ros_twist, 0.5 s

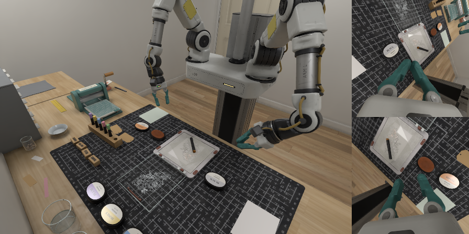R 371 -133 176, 14 43 -89, 82 -56 -14, 30. L 410 289 204, 21 -68 -71, -67 -62 40, 0. Camera 887 446 618, -60 -57 -56, -69 72 0

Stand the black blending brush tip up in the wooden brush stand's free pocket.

right_twist: {linear: {x: 0.000, y: 0.180, z: -0.057}, angular: {x: -0.55, y: 0.27, z: -0.07}}
right_gripper: {position: 0.030}
left_twist: {linear: {x: -0.060, y: -0.036, z: -0.094}, angular: {x: -0.13, y: 0.56, z: 0.34}}
left_gripper: {position: 0.000}
